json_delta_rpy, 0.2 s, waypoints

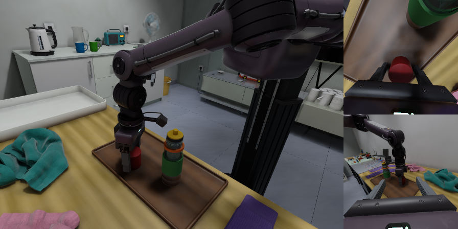R 462 -148 193, 33 93 -14, 94 -34 0, 85. L 541 84 29, 0 0 -100, 53 85 0, 73. Base. Camera 622 545 427, -36 -81 -46, -93 37 7

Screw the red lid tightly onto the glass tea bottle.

{"right": {"position": {"x": 0.1, "y": -0.1, "z": -0.1}}, "left": {"position": {"x": 0.1, "y": 0.4, "z": -0.7}, "grip": 0.30}}
